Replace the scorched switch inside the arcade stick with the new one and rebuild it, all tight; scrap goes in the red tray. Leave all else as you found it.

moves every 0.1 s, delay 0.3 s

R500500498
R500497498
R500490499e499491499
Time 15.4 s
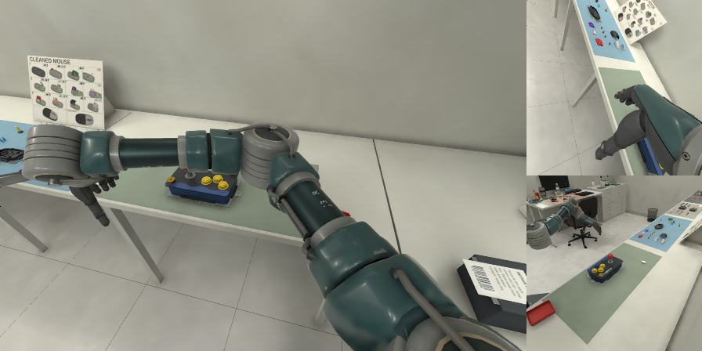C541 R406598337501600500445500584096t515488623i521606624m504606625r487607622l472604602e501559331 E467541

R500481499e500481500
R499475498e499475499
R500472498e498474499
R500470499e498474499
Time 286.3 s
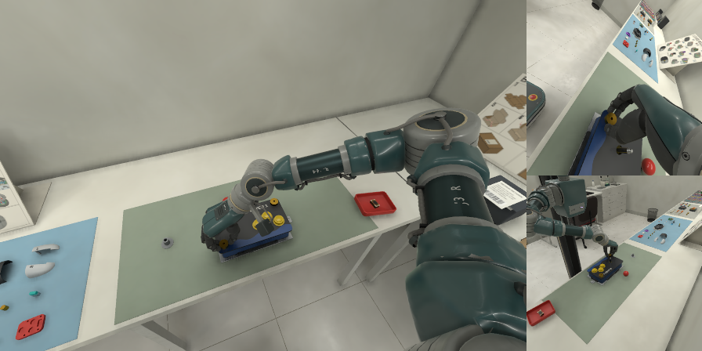C545 R473637320500600500406500466020t515529624i524564625m506564625r490543556l478542551e570558323 E480546

R499500498500437500500l501497504
R500499498500437499500i500501500r500499506l500499503
R499499498500438499500i500499500r500499505l500500502
R499500499501438499500r500499504l500500502
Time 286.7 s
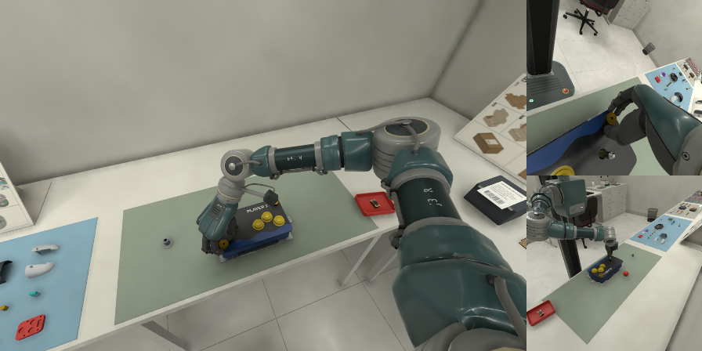C545 R473637320500600501449501414028t515526624i523568625m506568625r490542557l478542552e557564327 E480546

R500500499501438499500r500500502
R500499499501438499500r500500502l500500502
R499499499501438499500e463479498
R500500499501437499500l500500502e465468497
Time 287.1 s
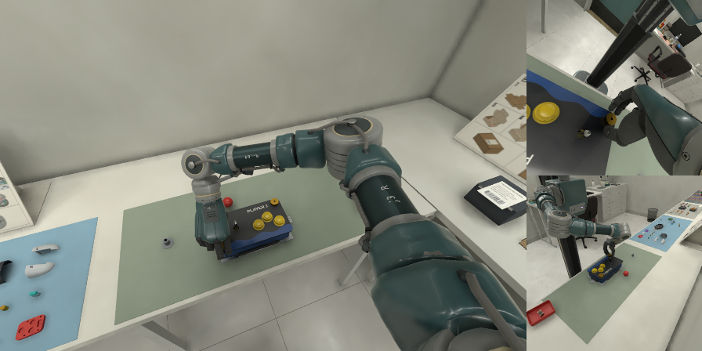C545 R473637319499600500534500406029t515525624i523569625m506569625r490540564l478540556e536564329 E480546

R500499500501437499500
R500500500501438500500
R500502499500439500500l501499501
R500499499500439500500
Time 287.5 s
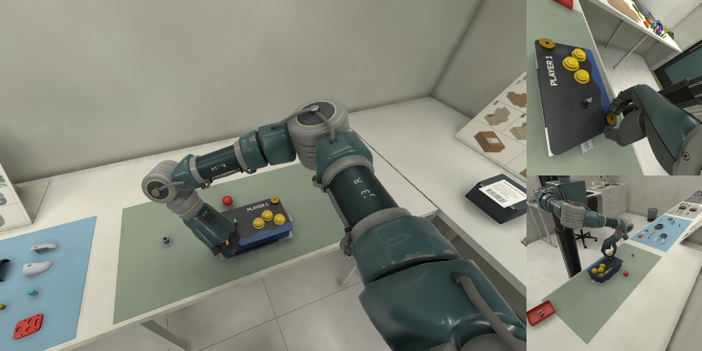C545 R474635320500600499594500466029t515525624i523569625m506569625r490540566l478540558e521555328 E480546

R500499498501438499500
R500499498501438500500
R499500499500438500500
R499500499500439500500
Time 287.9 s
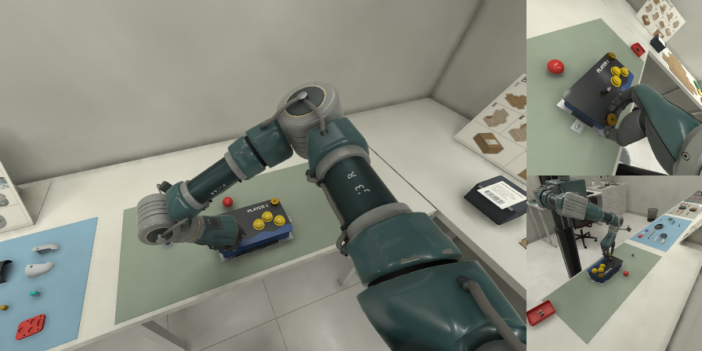C545 R474636320500600499586500551029t515525624i523569625m506569625r490540566l479539560e519549328 E480546

R499499499500439500500e541485500
R499499498500439500500e566505502
R500500499500440500500t500502500i500498500m500498500e572511498
R501500500501448500500t500505500i500495500m500495500e565512494
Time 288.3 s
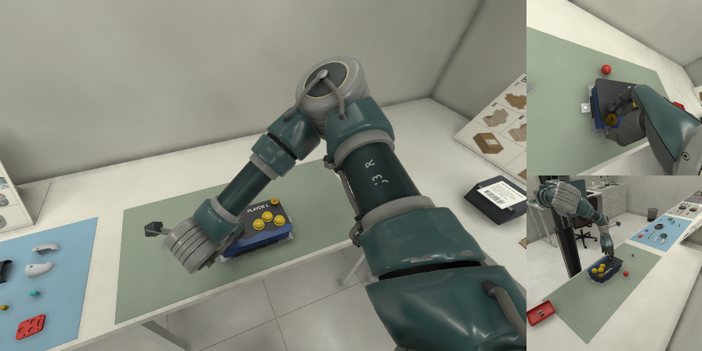C545 R474636320501600499515501599029t515525624i523569625m506569625r490540566l479539560e527540328 E480546

R500499500501459501500i500495500e550513491
R499499500500477501500t500504500i500495500m500495500
R499500500t500504500i500501500m500495500
R499500500500499500500t500501500m501500500
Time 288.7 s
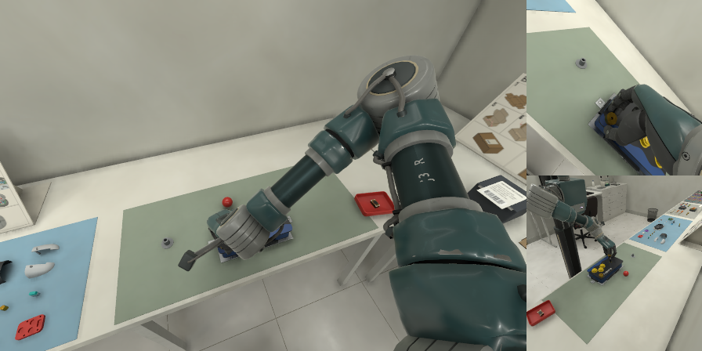C545 R473636319502600500438501578025t515527624i523567626m506567625r490540566l479539560e551541327 E480546

R499500499t500508498i499494498m500497498r500500499l500500499
R499500499500502500500t501515496i499490498m500494497r500500497l500500497e503507500
R499500499500512500500t501513496i499492498l501500497e503521501
R499500499500524500500t502515495i499493498m500493497r500500497
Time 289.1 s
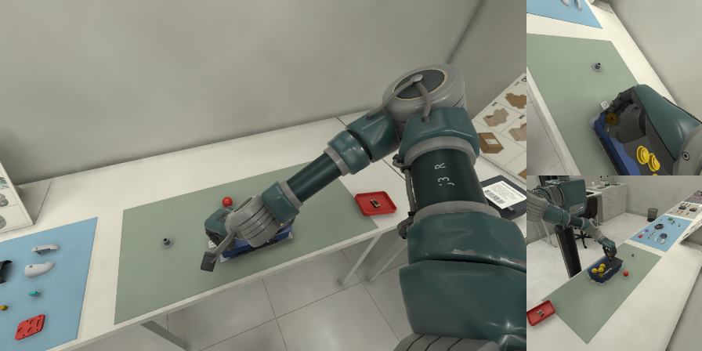C545 R473636319501600500423501563020t515529625i524566626m506563626r490540566l479539560e558543326 E480546

R500500499500539500500t502517494i499492497m500492497r500500497l501501497
R499500500500550500500t503519493i499490497m499491496
R499500500500555500500t503520493m499490496r500500497l500500498e453520508
R499500500501557500500t503523492i498489497m499490496r500500497l500500498
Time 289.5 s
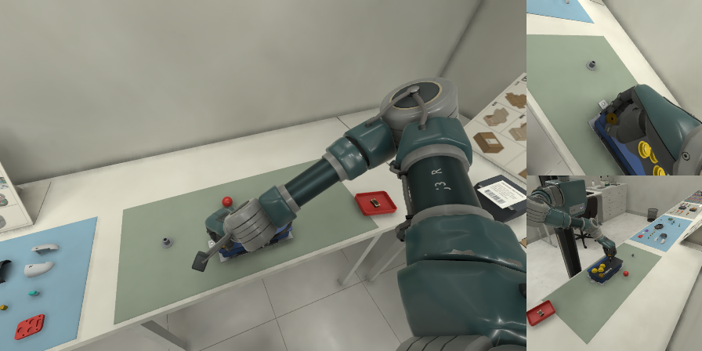C545 R473636319501600500434501575017t515531624i524563625m506563625r490540563l479539557e558549327 E480546

R499500499501557499500t504524491i498489496m500490496l500500498e450513502
R500500499500557499500r500501498l500501498e449496499
R500500499500557499500e452478498
R500500500500557500500
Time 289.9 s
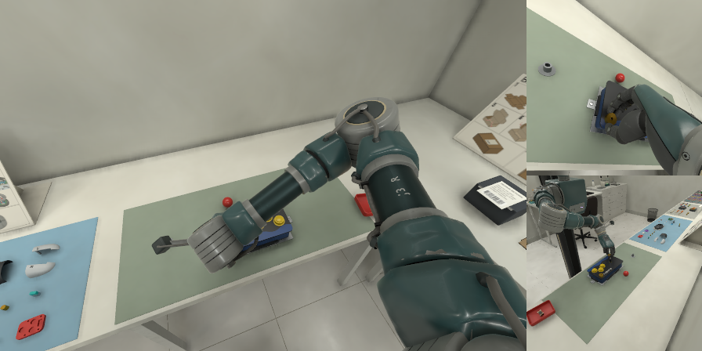C545 R474637320500600499502501600016t515531624i524562625m506562625r491540559l479540553e541559330 E480546

R499499500500557500500r499501499l500501499
R500500500500557500500e484500498
R500500500500557500500
R500499499500557500500r500502499e499496500
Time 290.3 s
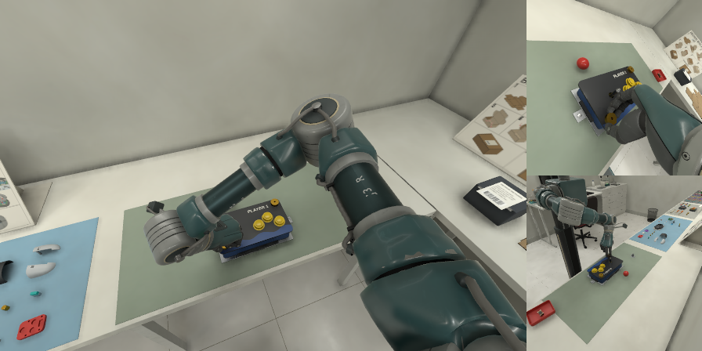C545 R474637320501600499573500568016t515531624i524562625m506562625r491541557l479541552e524556329 E480546

R500500500500557500500
R500500500500556500500e513505502
R500500499500548500500
R500500499500537501500
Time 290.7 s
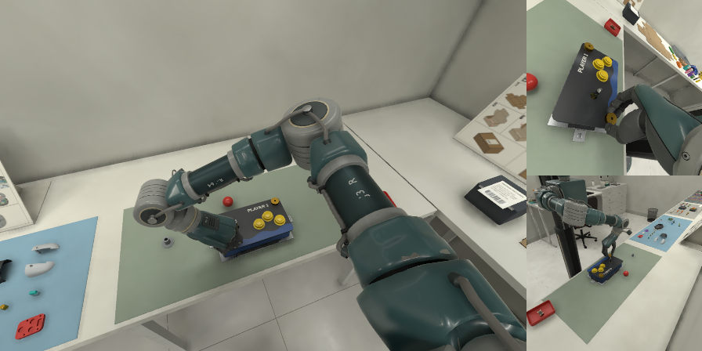C545 R474636320500600499600500494016t515531624i524562625m506562625r490542556l478541551e520556328 E480546

R500500499500521501500
hold
R500499499500502500500
hold
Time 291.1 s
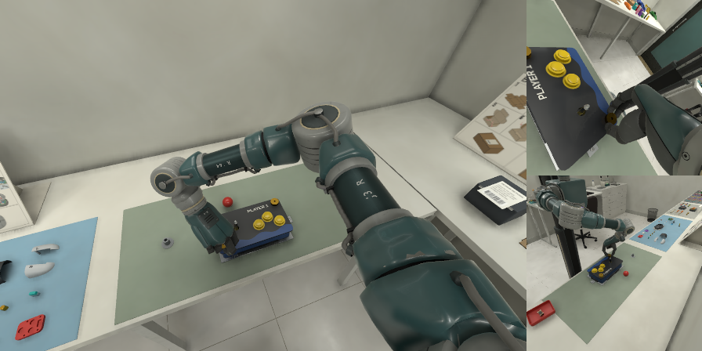C545 R474636319501600500574499433016t515531624i524562625m506562625r490543556l478541551e526559329 E480546

hold
hold
hold
hold
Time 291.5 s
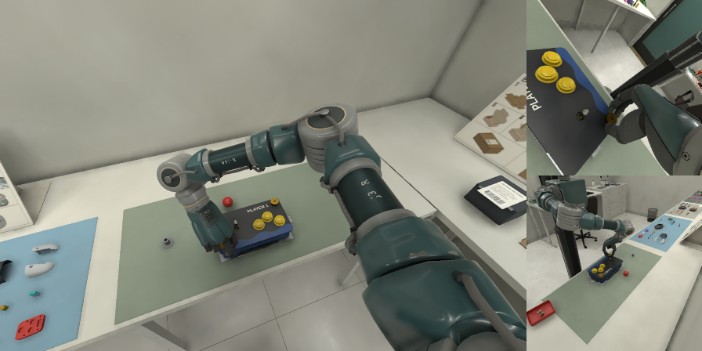C545 R474636320500600499569499427016t515531624i524562625m506562625r490543556l478541551e527559329 E480546

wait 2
R500499499501510500500
R500499499501521500500
R500499499500527500500t505524491i497488496
R500499499500527500500
R500499499500527500500
R500499499500527500500
